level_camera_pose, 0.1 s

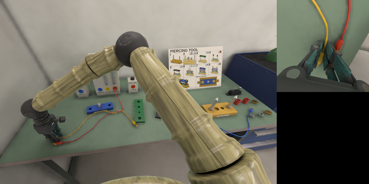R -457 602 334, -6 100 0, 7 0 -100, 14. Base. Camera 621, 0 64 77, 100 0 0
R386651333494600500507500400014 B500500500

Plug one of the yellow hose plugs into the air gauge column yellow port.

R386651333493600500507500400007
